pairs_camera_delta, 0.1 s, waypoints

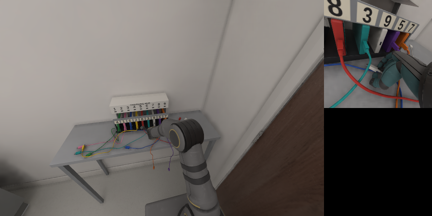R -66 193 831, -35 57 74, 59 -48 65, 10, tips 15 23 91, 15 55 92, 5 37 62. Base. Camera 1504, 0 -81 -59

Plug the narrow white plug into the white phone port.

position x=+2 y=+1 z=-2 rotation rx=-0.2 ry=-0.8 rz=-0.2 grip=-1 thumb thumb_x=+0 thumb_y=+0 thumb_z=+0 index index_x=+0 index_y=+0 index_z=+0 middle middle_x=+0 middle_y=+0 middle_z=-1 | base forward=+0 left=+0 turn_left=+0.0
